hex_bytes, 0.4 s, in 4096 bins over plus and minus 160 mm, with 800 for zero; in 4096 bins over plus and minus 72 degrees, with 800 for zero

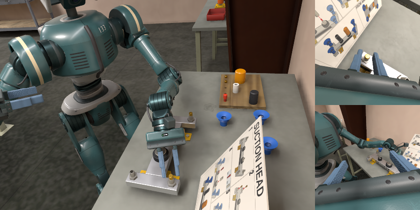R -384 313 567, 81 18 55, 58 -20 -79, 110. L -34 554 456, 5 68 -73, -100 2 -5, 27. Base. Camera 1500, -7 57 82, 99 13 0

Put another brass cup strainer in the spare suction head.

8008008008008008000006E86955788707FE799B45800800800
